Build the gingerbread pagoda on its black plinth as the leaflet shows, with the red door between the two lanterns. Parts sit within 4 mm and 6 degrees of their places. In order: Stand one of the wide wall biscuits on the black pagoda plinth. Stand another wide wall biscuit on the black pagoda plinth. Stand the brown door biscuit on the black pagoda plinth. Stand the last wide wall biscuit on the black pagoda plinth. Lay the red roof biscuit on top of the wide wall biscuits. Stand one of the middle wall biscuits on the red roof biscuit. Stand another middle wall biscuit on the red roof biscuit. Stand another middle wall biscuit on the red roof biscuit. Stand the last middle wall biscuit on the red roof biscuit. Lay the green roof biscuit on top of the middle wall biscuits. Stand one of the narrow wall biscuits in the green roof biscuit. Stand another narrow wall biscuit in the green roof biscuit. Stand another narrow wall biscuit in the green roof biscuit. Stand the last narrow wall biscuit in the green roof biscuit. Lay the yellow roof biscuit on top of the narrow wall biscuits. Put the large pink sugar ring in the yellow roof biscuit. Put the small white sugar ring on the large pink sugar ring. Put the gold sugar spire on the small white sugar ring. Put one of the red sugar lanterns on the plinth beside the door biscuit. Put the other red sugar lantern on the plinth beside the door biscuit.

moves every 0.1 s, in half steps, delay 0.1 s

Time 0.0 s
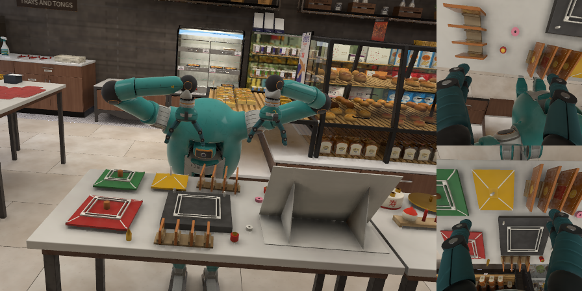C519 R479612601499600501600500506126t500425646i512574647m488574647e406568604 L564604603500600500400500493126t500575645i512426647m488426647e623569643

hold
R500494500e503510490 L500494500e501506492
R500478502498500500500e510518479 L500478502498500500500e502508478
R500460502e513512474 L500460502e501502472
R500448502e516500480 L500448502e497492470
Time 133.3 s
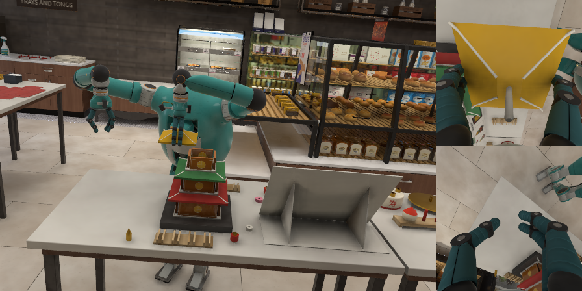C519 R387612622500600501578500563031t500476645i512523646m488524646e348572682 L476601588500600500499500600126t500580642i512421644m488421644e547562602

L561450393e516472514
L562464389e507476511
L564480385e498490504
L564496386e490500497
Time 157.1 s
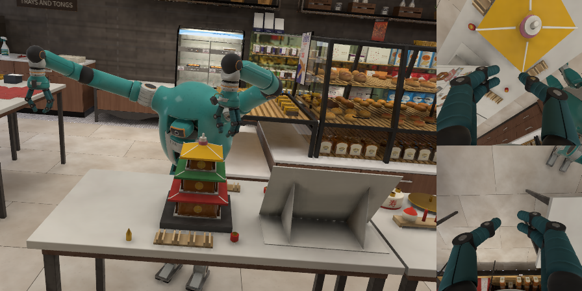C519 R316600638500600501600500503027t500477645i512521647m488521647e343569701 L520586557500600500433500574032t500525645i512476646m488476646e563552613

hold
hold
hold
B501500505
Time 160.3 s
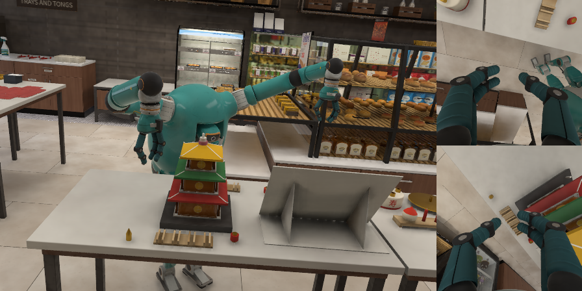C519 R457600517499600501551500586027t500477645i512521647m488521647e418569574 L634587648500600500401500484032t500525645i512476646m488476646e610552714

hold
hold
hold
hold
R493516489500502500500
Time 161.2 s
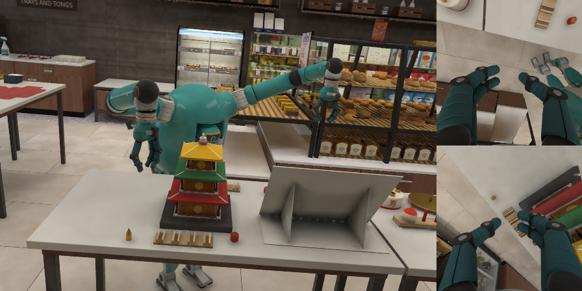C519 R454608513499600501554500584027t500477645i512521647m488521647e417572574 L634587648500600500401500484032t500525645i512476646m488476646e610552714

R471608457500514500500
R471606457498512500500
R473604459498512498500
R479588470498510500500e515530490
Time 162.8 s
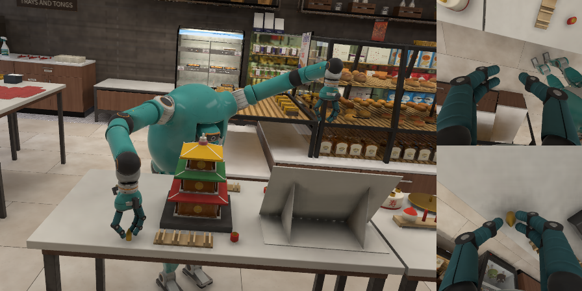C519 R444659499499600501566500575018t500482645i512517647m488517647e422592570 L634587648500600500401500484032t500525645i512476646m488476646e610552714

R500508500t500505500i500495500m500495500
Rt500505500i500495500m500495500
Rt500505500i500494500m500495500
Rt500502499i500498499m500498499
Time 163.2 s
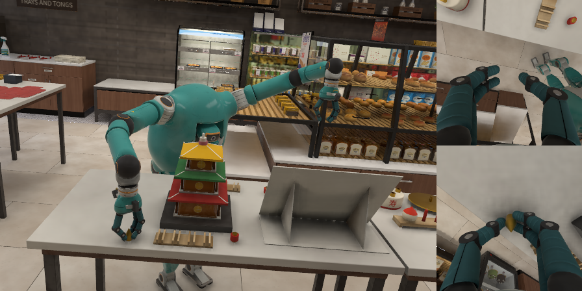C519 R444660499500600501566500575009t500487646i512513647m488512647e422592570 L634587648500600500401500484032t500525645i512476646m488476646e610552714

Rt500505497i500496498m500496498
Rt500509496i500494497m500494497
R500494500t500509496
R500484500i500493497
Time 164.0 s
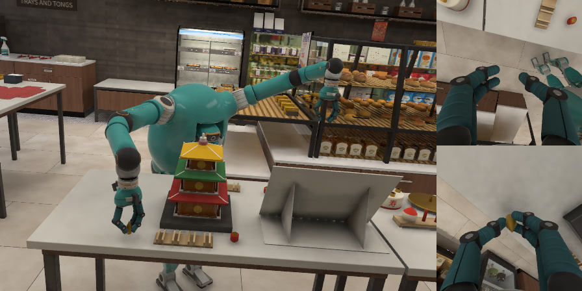C519 R444653500499600501566500575007t500488645i512512647m488511646e421589570 L634587648500600500401500484032t500525645i512476646m488476646e610552714

hold
R500500500
R500494502
R509470509
R520440518
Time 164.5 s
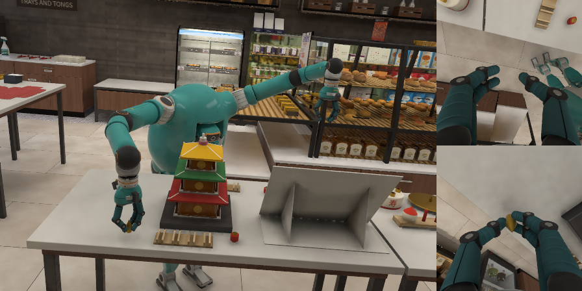C519 R445652500499600501566500575007t500488645i512512647m488511646e420588570 L634587648500600500401500484032t500525645i512476646m488476646e610552714

R531414529
R538398538500502500500e483450512
R543392542502502498500
R545392543502502498500
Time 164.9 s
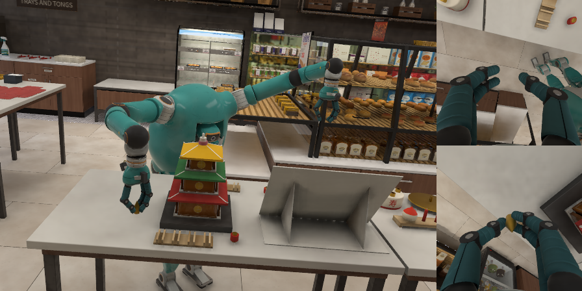C519 R452632507500600500567500574007t500488645i512512647m488511646e417578573 L634587648500600500401500484032t500525645i512476646m488476646e610552714

R547394543
R547394543502502500500
R549398547504502498500
R554400551502502498500
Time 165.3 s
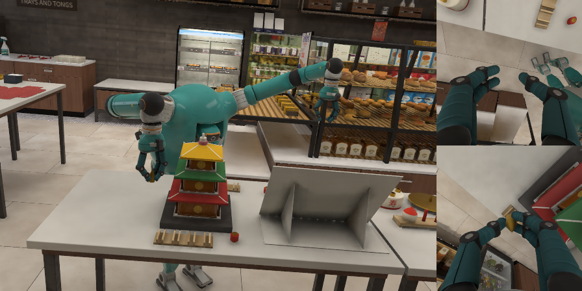C519 R462609516501600501568499573007t500488645i512512647m488511646e420572573 L634587648500600500401500484032t500525645i512476646m488476646e610552714

R558406554502502498500e530460501
R563412560e531454505
R569422565502502498500e529450509
R576432572e530444513
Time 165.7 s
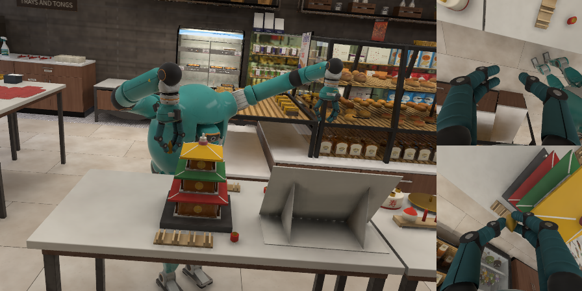C519 R475588529502600501569497573007t500488645i512512647m488511646e426562574 L634586648500600500401500484032t500525645i512476646m488476646e610552714

R581450576502502500500e533456511
R581462576502502500500e535464508
R567480563e527468509
R549494547e517478508
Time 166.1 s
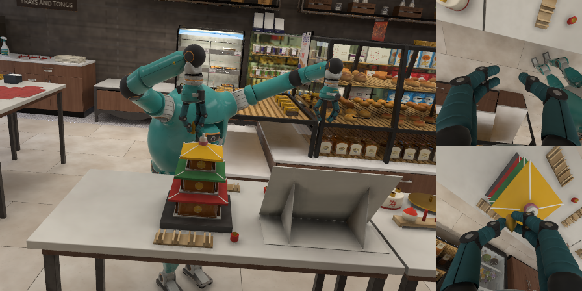C519 R493578545503600502570497571007t500488645i512512647m488511646e433553576 L634587648500600500401500484032t500525645i512476646m488476646e610552714

R527502525e507490505
Re500498502
hold
hold
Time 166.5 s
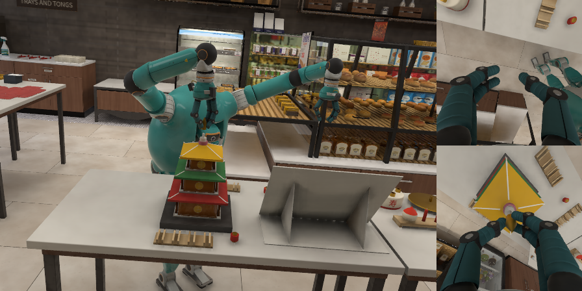C519 R497578550503600502570497571007t500488645i512512647m488511646e434551577 L634587648500600500401500484032t500525645i512476646m488476646e610552714

hold
hold
R500508500500502498500
R500514500
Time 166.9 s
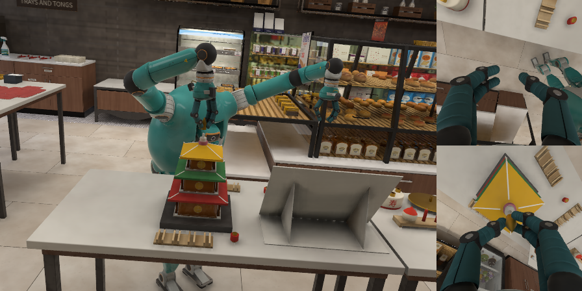C519 R497579550504600502570496571007t500488645i512512647m488511646e434552577 L634587648500600500401500484032t500525645i512476646m488476646e610552714

R500514500
R500510500
R500510500
R500510500
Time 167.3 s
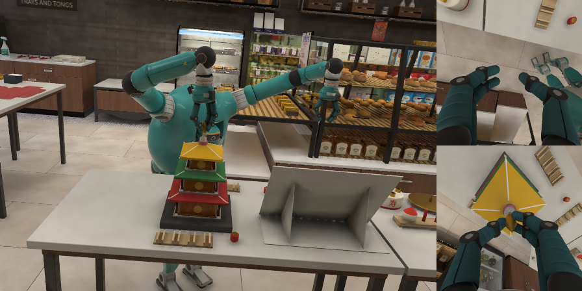C519 R497581550504600502570496571007t500488645i512512647m488511646e433553576 L634587648500600500401500484032t500525645i512476646m488476646e610552714

R500510500
R500510500
hold
R500502500
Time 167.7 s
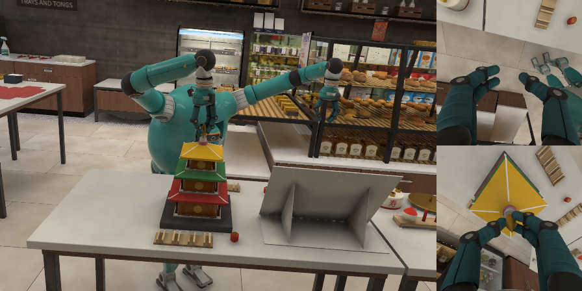C519 R497583550504600502570496571007t500488645i512512647m488511646e432554576 L634587648500600500401500484032t500525645i512476646m488476646e610552714

hold
hold
R500506500 L507488509500494500500t500503500i500497500m500497500
R500510500 L514480521500488500500
R500510500 L528484539500482500500
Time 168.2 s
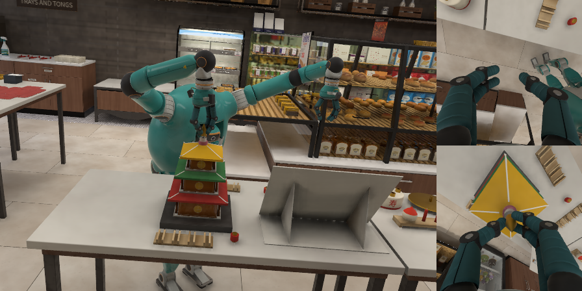C519 R497584550504600502570496571007t500488645i512512647m488511646e432554576 L636584650500600500402500479035t500527646i512474646m488475647e610552715

R500506500t500506498i500495498m500496499 L540498552500480500500
Rt500502499i500498499m500498499 L533512545500482500500
Rt500499500i500501500m500501500 L519520526500486500500
Rt500498500i500502500m500502500 L507514511
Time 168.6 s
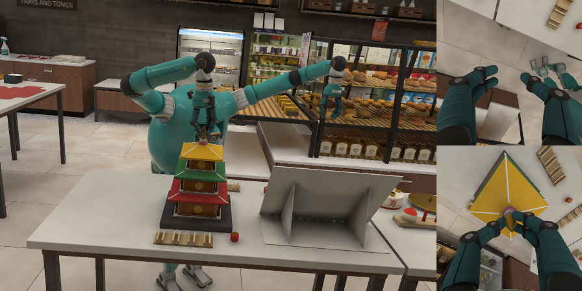C519 R497585550504600502570496571008t500487645i512512647m488512647e431554576 L642586659500600500406500467037t500528645i512473646m488473647e611554722

R500498498t500497500i500503500m500503500 L502506502
R500490500t500496500i500504500m500504500
R500480500t500492500i500508500m500509500 L500500500
R500460500m500507500 L500500500500498500500
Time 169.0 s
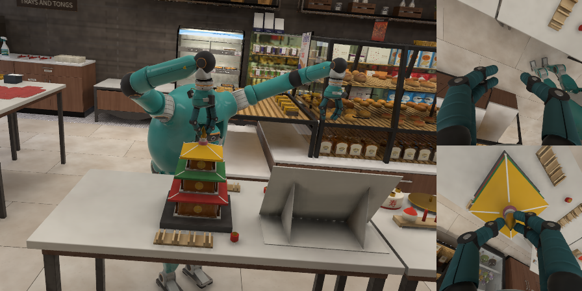C519 R497583549504600502570496571017t500482645i512517647m488516647e432554576 L642587659500600500406500466037t500528645i512473646m488473647e611554722

R498446504500498500500i500505500e517472510
R484460524500490502500e492474517
R467492546498480504500e459492514
R445524570498474504500e427512514
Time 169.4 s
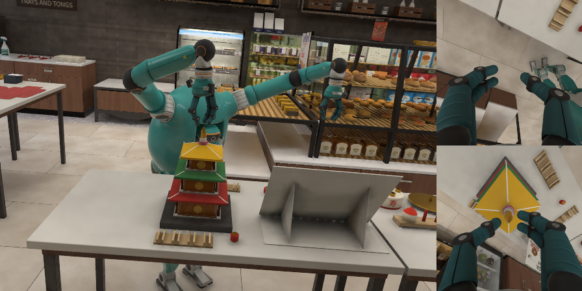C519 R494576555502600502565497576027t500477645i512522647m488521647e430550579 L642587659500600500406500465037t500528645i512473646m488473647e612554722

R437542583498472504500
R445552572498472504500
R463548552498476502500
R483532526500486502500
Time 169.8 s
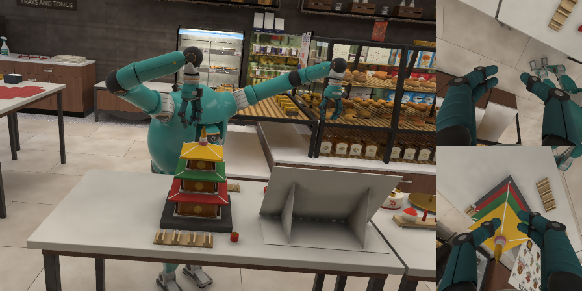C519 R483586570500600500548500588027t500477645i512522647m488521647e414555582 L642587659500600500406500465037t500528645i512473646m488473647e611554722

hold
R500500500
hold
hold
B500500496
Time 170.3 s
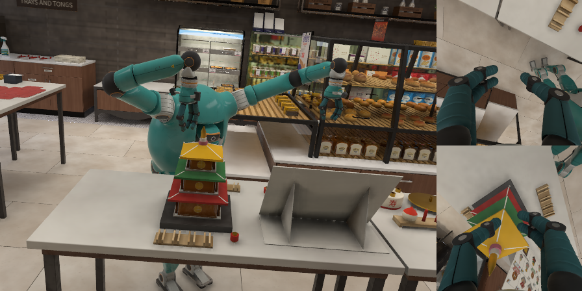C519 R482587571499600500547500588027t500477645i512522647m488521647e413556582 L642587659500600500406500465037t500528645i512473646m488473647e611554722

B500501489
B501502481
B502503473
B502504466
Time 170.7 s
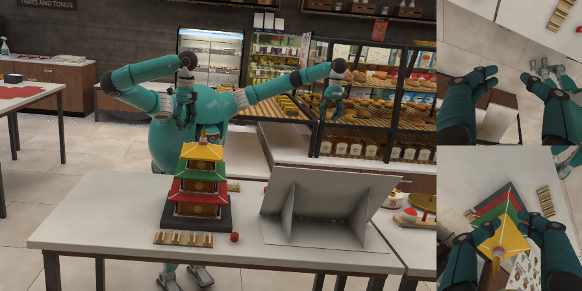C519 R477587571499600500550500586027t500477645i512522647m488521647e408555586 L641587653500600500405500469037t500528645i512473646m488473647e613554715

B502504459
B502504452
B503505446
B503506440
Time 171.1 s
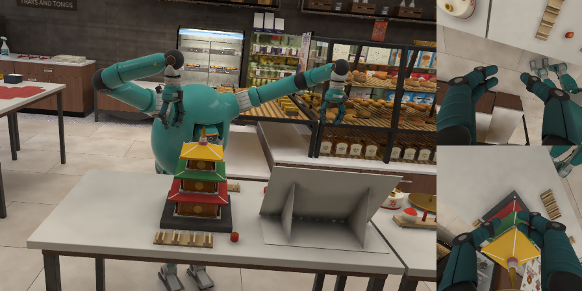C519 R462587573499600500561500579027t500477645i512522647m488521647e395556597 L636587632500600500402500482037t500528645i512473646m488473647e617554696

L502500500 B503507435
B504507430
B504507427
B504507424
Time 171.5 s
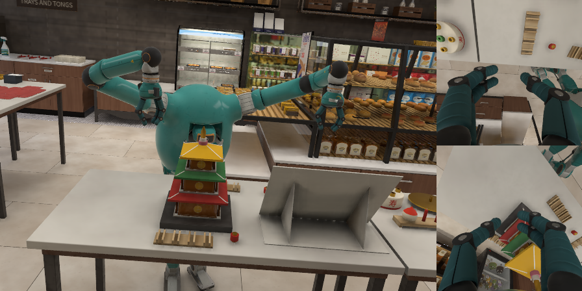C519 R441587580500600500576500565027t500477645i512522647m488521647e379556618 L623587603500600500400500502037t500528645i512473646m488473647e617554669

B504508420
B505508418
B505508418
B504508418
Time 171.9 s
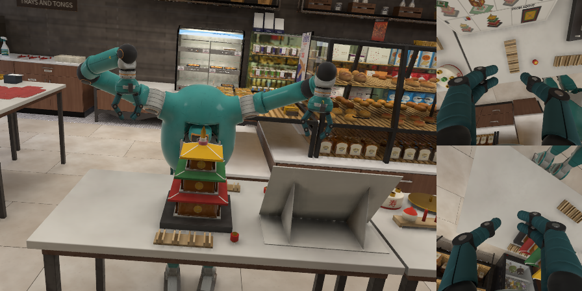C519 R420587591500600501588500547027t500477645i512522647m488521647e369556639 L602587576500600500403500523037t500528645i512473646m488473647e612554645

B504508418
B504507419
B505507420
B504507423
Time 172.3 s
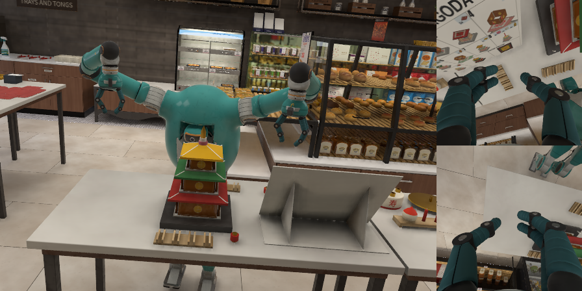C519 R397587613500600501598500521027t500477645i512522647m488521647e361556676 L568587547500600500413500549037t500528645i512473646m488473647e594554608

B504508426
B504507431
B503506435
B503506440
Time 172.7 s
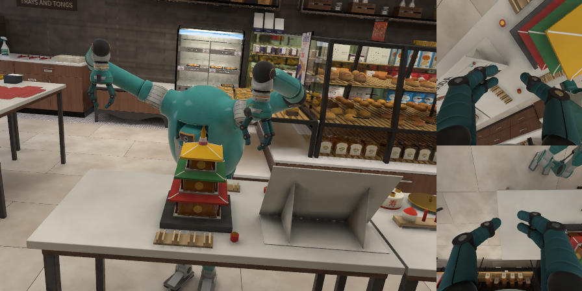C519 R384587634500600501600500499027t500477645i512522647m488521647e362556703 L536587532500600500426500567037t500528645i512473646m488473647e575554586

B503505446
B503505453
B502504459
B501503466
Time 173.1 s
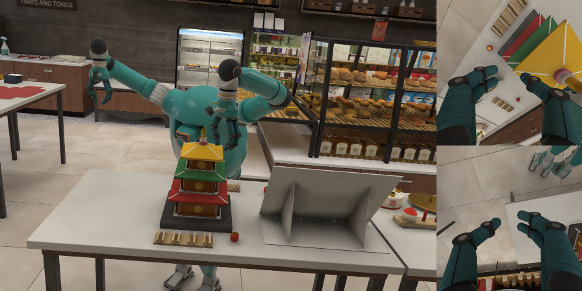C519 R377587650500600501599500483027t500477645i512522647m488521647e367556720 L511587526500600500437500578037t500528646i512473646m488473647e560554574

B501502473
B501502482
B501501489
hold
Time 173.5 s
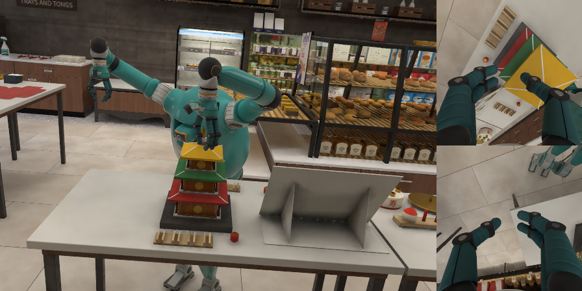C519 R375587659500600501597500476027t500477645i512522647m488521647e369556728 L500587524500600500443500582037t500528645i512473646m488473647e553554569

hold
hold
hold
hold
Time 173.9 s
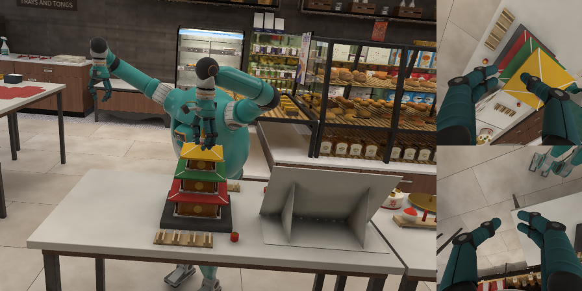C519 R375587659500600501597500476027t500477645i512522647m488521647e369556728 L499587524500600500444500583037t500528645i512473646m488473647e553554569

L519512488504492496500
L540530478505484491500
L557560468507480489500
L566586463511478489500
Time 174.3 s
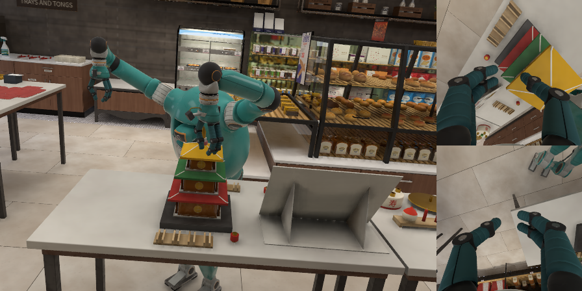C519 R375587659500600501597500476027t500477645i512522647m488521647e369555728 L507594520505600504436500577037t500528646i512473646m488473647e554557568

L566604461513474487500
L560610463513474487500
L555614468513474489500
L551618470513474489500e486540483
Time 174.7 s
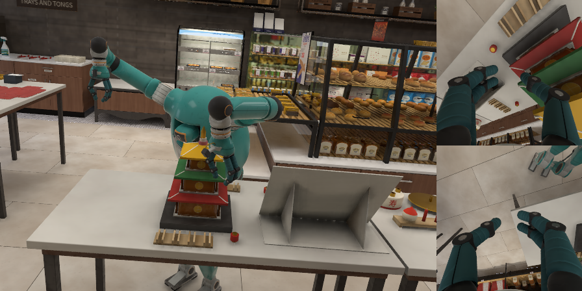C519 R375587659500600501597500476027t500477645i512522647m488521647e369556728 L519614514512598514424500565037t500528645i512473646m488473647e556563566

L547618473511474489500e478540482
L544616475511476491500
L534598480511480493500
L525576485509484493500
